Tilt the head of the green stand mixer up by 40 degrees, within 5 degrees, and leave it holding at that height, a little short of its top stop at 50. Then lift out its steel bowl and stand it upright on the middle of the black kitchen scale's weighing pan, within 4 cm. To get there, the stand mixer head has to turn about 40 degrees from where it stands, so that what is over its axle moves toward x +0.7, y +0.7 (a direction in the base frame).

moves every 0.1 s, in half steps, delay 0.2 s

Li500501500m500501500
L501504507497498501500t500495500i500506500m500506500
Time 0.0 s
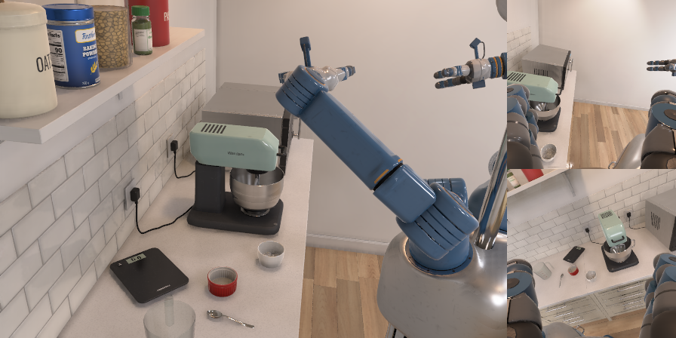C526 R644572575406528518527537589115t500428616i515570617m485570617e753576517 L538558496524512596594471480115t500572616i515429617m485429617e579592407

L501510516494498504500t500488500i500512500m500512500
L503518535487494509500t500488500i500511500m500511500
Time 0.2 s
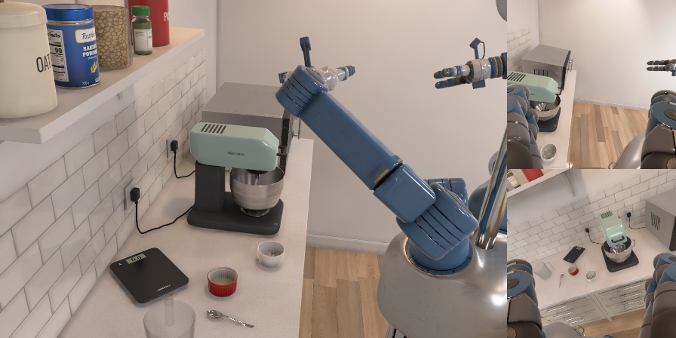C526 R644572575406528518527537589115t500428616i515570617m485570617e753576517 L538558496524512596594471480115t500572616i515430617m485430617e579592407

L502530555478490513500t500490499i500511499m500511499
L504536567473490518500t500490499i500511499m500511499
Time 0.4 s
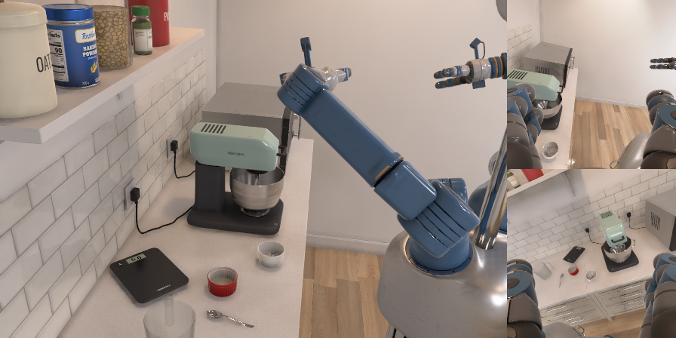C526 R644572575406528518527537589115t500428616i515570617m485570617e753576517 L538560498523516596594472482105t500565617i515438618m485438618e580591407

L506540572470490519500t500489500i500511500m500511500
L508542573470488519500t500488500i500512500m500512500
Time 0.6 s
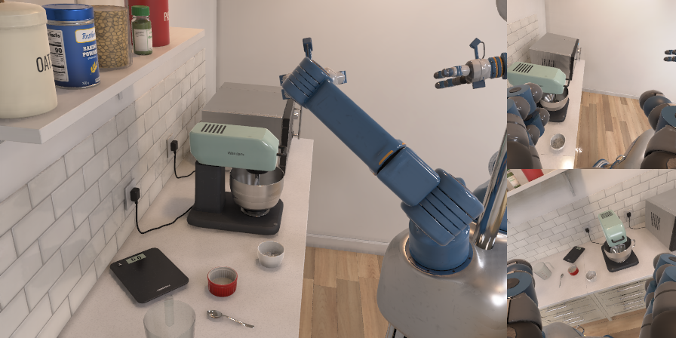C526 R644572575406528518527537589115t500428616i515570617m485570617e753576517 L538564505518526595597477489093t500559616i515444618m485444618e581586409

L508544573471488521500t500488500i500512500m500512500
L508546573471490521500t500488500i500512500m500512500e512440544
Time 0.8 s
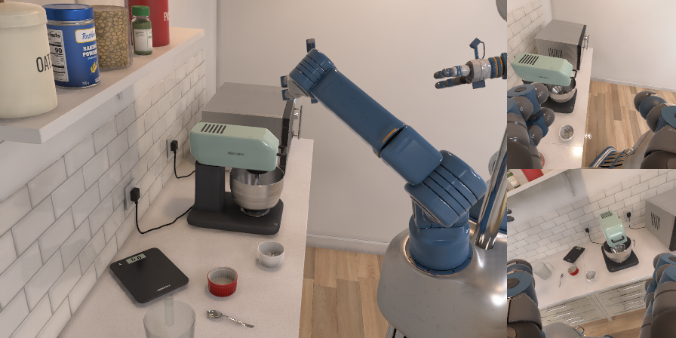C526 R644573575406528518528537589115t500428616i515570617m485570617e753576517 L539568513512538592598483495080t500553616i515450617m485450617e582580412

L507546575471490521500t500488500i500512500m500512500e510440552
L509546576473490522500t500488500i500512500m500512500e512438560
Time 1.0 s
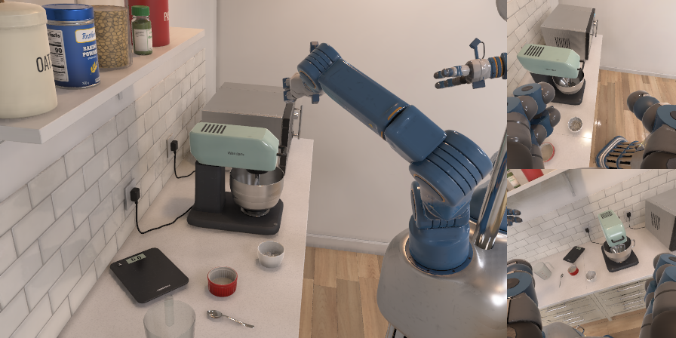C526 R644573575406528518528537589115t500428616i515570617m485570617e753576517 L540572519506546589599489499070t500547616i515455617m485455617e584573416

L511548577472490524500t500488500i500512500m500512500e513436567
L512550578474492525500t500497499i500502499m500502499e514438574
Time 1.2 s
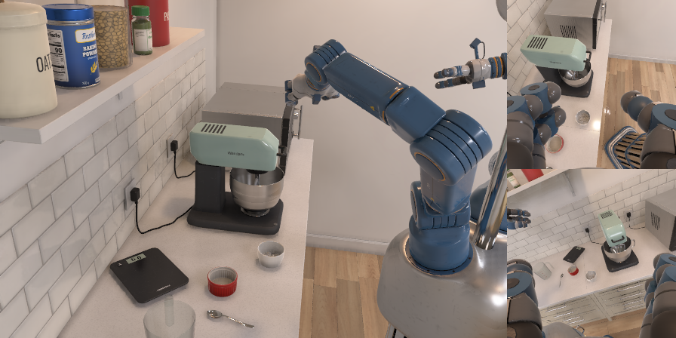C526 R644573575406528518528537589115t500428616i515570617m485570617e753576517 L541578530497558581600499504054t500539616i515463618m485463618e585566422

L512552578474492525500t500492497i500507498m500507498e514442583
L511552577474492525500t500495500i500505500m500505500
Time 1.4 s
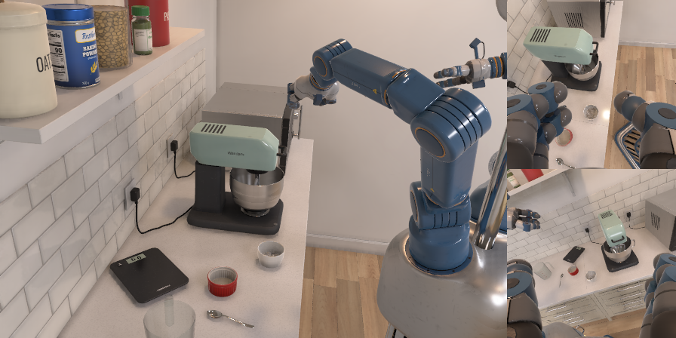C526 R644572575406528518528537589115t500428616i515570617m485570617e753576517 L542582536491564576600506507044t500534616i515468618m485468618e586559429

L511552577476494526500t500495499i500504499m500504499
L512556578477494529500t500491497i500507498m500507498
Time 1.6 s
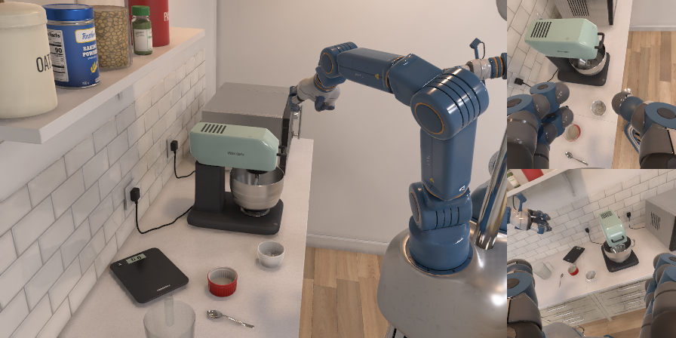C526 R644573575406528518528537589115t500428616i515570617m485570617e753576517 L543588545482570569598517508040t500532615i515469617m485469617e588553439

L512558578477494529500t500500501i500500501m500500501
L512556578478492529500t500497499i500503499m500503499
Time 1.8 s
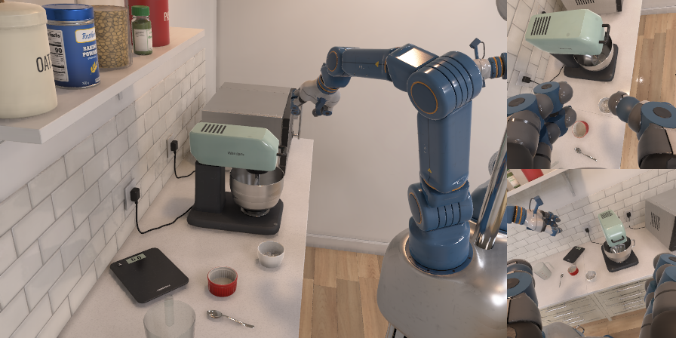C526 R644573575406528518528537589115t500428616i515570617m485570617e753576517 L545596556471575560595530508032t500528615i515473617m485473617e589548449

L512558580480492530500t500503502i500499501m500499501
L512558580480494530500t500498500i500502500m500502500
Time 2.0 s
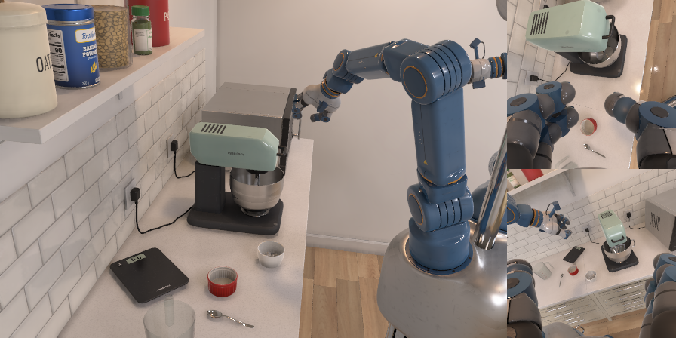C526 R644573575406528518528537589115t500428616i515570617m485570617e753576517 L546601562464576554592538507027t500524614i515475616m485475616e588544461

L512560578482494531500t500494498i500505499m500505499
L511560577484492532500t500499500i500500501m500500501
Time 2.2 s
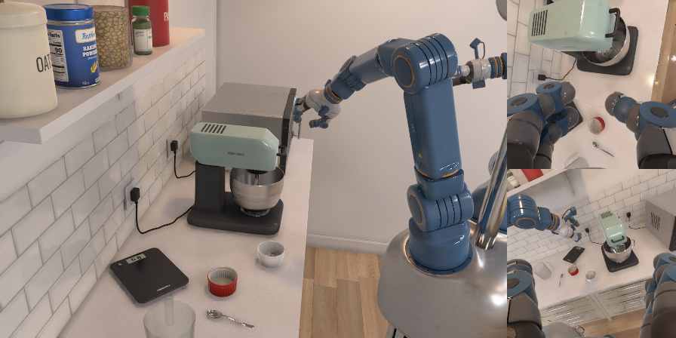C526 R644573575406528518528537589115t500428616i515570617m485570617e753576517 L547609573452575545586551506028t500525615i515475616m485475616e587543474

L509562576483492534500t500503501i500498501m500498501
L509564576485492535500e540538639
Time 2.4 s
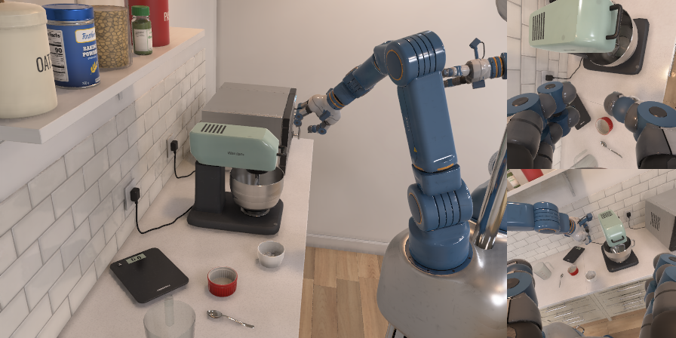C526 R644573575406528518528537589115t500428616i515570617m485570617e753576517 L549616582443572539579561503023t500523614i515477616m485477616e587544488

L509564576487492534500
L507564575487492534500t500502501
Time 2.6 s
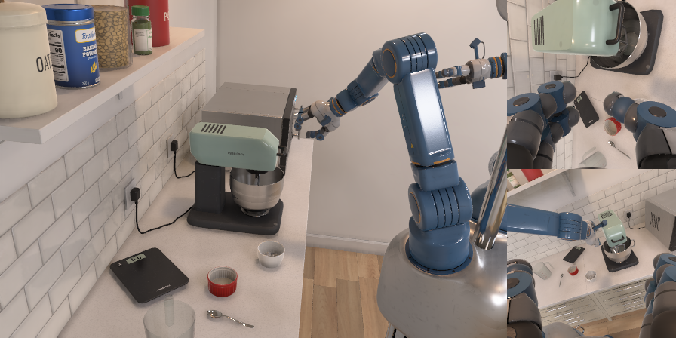C526 R644573575406528518528537589115t500428616i515570617m485570617e753576517 L549622588435568533573568502025t500524614i515476617m485476617e589547503

L503564573487490536500
L504564572489490535500
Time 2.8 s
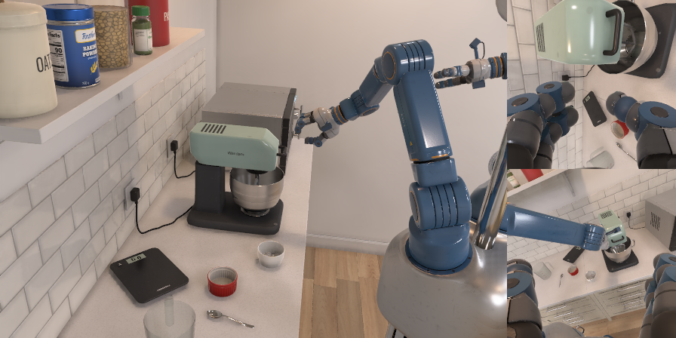C526 R644573575406528518528537589115t500428616i515570617m485570617e753576517 L550629597426561528564577500029t500526615i515475617m485475617e594552518

L504562567492490534500
L502550555495492529500
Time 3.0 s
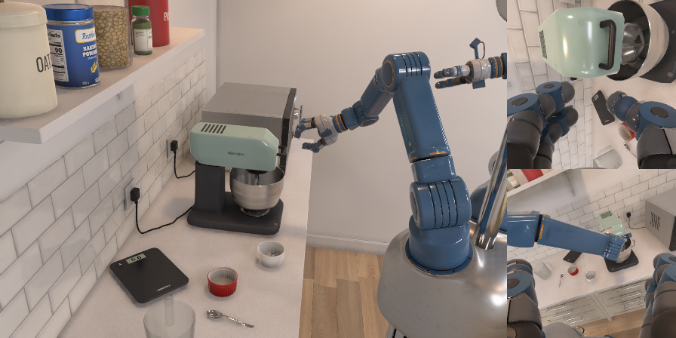C526 R644573575406528518528537589115t500428616i515570617m485570617e753576517 L551637605418553522553584497030t500527616i515475617m485475617e599561532

L502534537497496519500
L500516518499498511500
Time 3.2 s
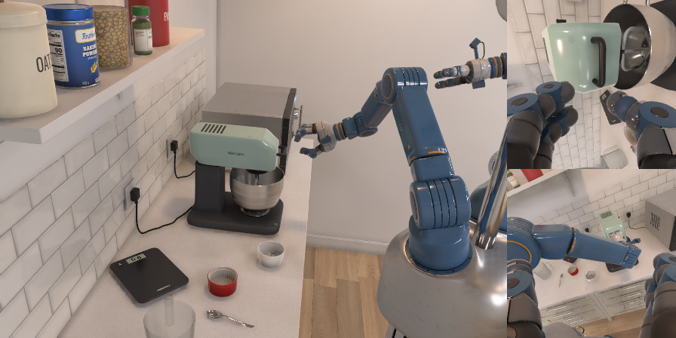C526 R644573575406528518528537589115t500428616i515570617m485570617e753576517 L551645613411543517543590496030t500527616i515474617m485474617e604573543

hold
L500498500499500502500
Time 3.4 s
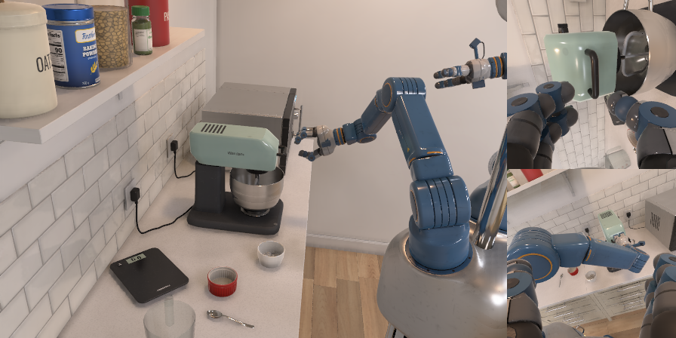C526 R644573575406528518528537589115t500428616i515570617m485570617e753576517 L552649618408536515535593495030t500527616i515474617m485474617e607581549

hold
Lt500499500
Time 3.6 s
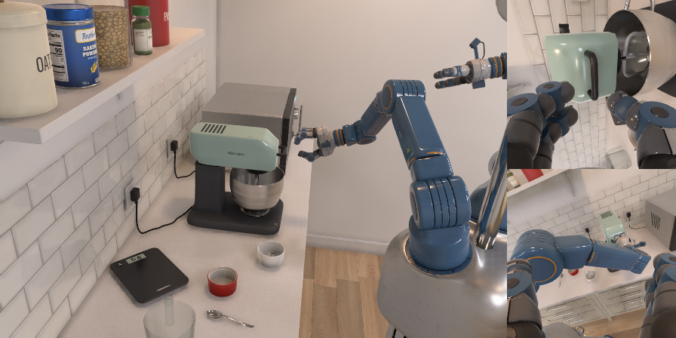C526 R644572575406528518528537589115t500428616i515570617m485570617e753576517 L552650618407534514534594495030t500527616i515474617m485474617e607582550

L495502502t500497500i500503500m500503500
L486504502t500495498i500504499m500504499
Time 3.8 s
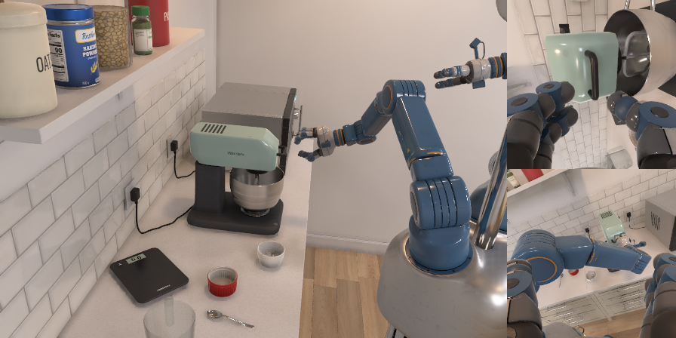C526 R644573575406528518527537589115t500428616i515570617m485570617e753576517 L552650618407534514534594495030t500527616i515474617m485474617e607583550

L473510504t500497500i500502500m500502500
L461516507t500497499i500502499m500502499
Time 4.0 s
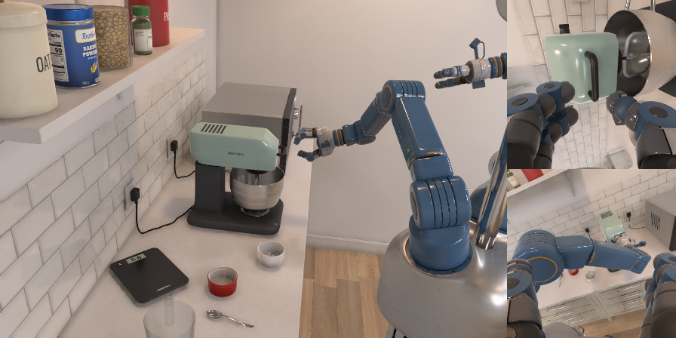C526 R644573575406528518527537589115t500428616i515570617m485570617e753576517 L551650618407534514534594495029t500526616i515475617m485475617e607583550

L455518509t500492496i500506497m500506497
L459516506t500499500i500501500m500501500
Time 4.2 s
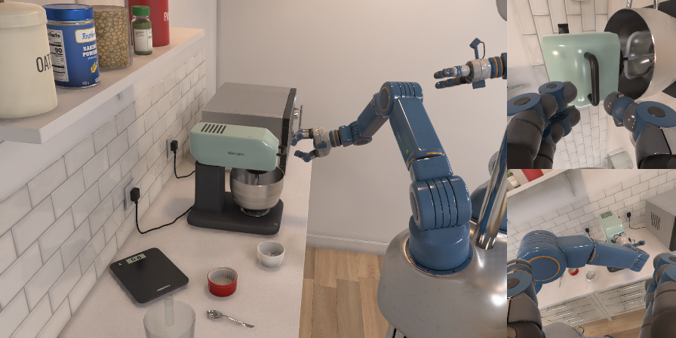C526 R644573575406528518527537589115t500428616i515570617m485570617e753576517 L547651619407534514534594495024t500524615i515477617m485477617e606584551

L469512504t500496499i500503499m500503499
L479506503t500502503i500499502m500499502
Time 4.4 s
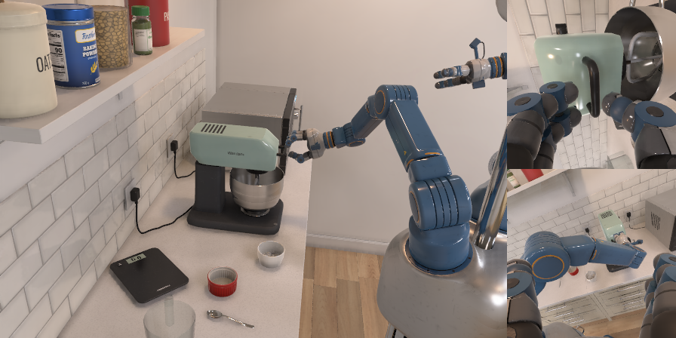C526 R644573575406528518527537589115t500428616i515570617m485570617e753576517 L542653620407534514534594495018t500520614i515479616m485479616e603587552

L488504501t500498501i500502501m500502501
L493502501t500503501i500502501m500502501
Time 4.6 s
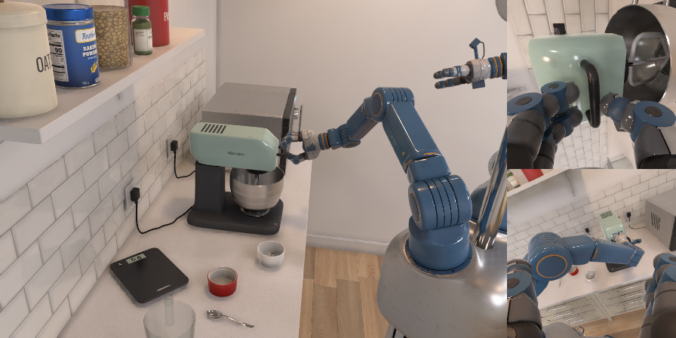C526 R644573575406528518527537589115t500428616i515570617m485570617e753576517 L539655620407534514534594495018t500520614i515480616m485480616e602589552

Li500504500m500504500
L498500499i500505500m500505500
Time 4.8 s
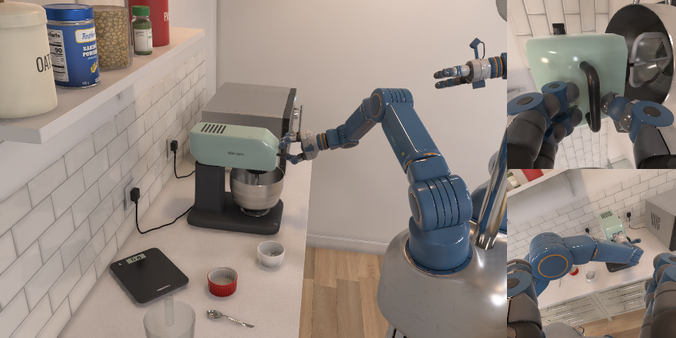C526 R644573575406528518527537589115t500428616i515570617m485570617e753576517 L538655620407534514534594495018t500520616i515480617m485480617e601589552

L498500499i500505500m500505500
Li500505500m500505500
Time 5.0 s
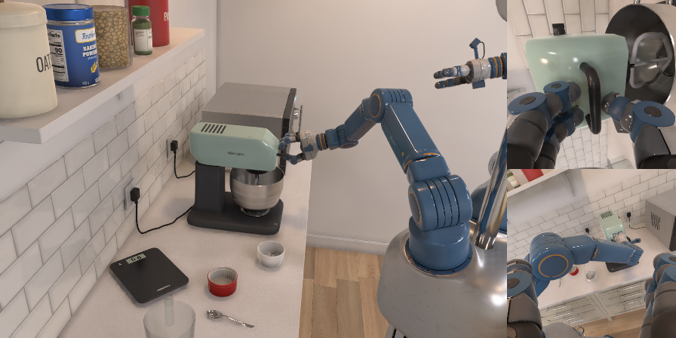C526 R644573575406528518527537589115t500428616i515570617m485570617e753576517 L538655621407534514534594495018t500521616i515481617m485481617e601590552

L497498501i500506503m500506503
L497496501i500506502m500506502
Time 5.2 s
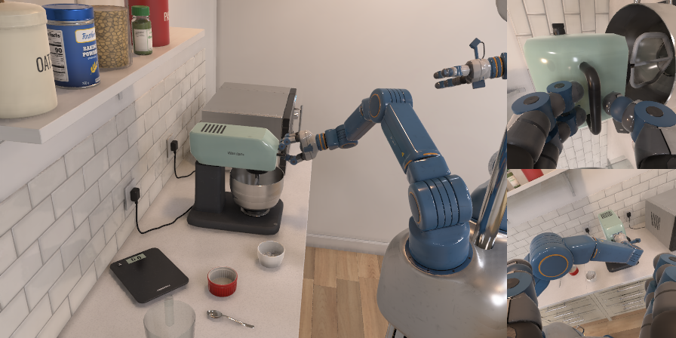C526 R644573575406528518527537589115t500428616i515570617m485570617e753576517 L537655621407534514534594495016t500523616i515484617m485484617e601590552

L496488500i500508500m500508500
L491476500
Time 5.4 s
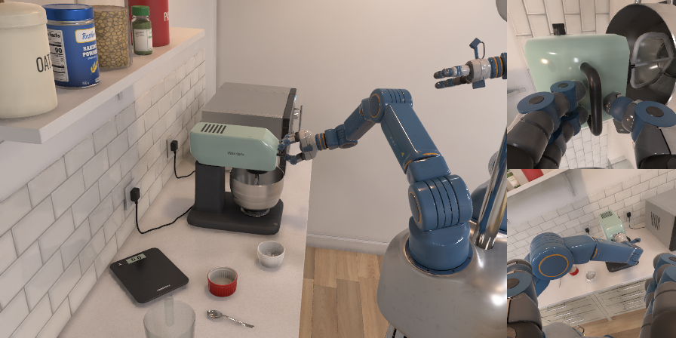C526 R644573575406528518527537589115t500428616i515570617m485570617e753576517 L537655621407534514534594495015t500523616i515486619m485486619e600590552

L487458500503502499500t500496498i500503498m500503498
L479440501503504499500t500488494i500507495m500507495
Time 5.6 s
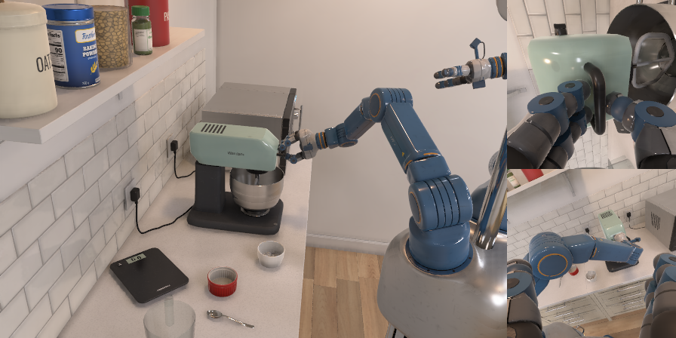C526 R644573575406527518527537589115t500428616i515570617m485570617e753576517 L537654621407534514534594494010t500523616i515490620m485490620e600589552

L474428503502504501500t500480489i500511492m500510492
L472424502502504501500t500480490
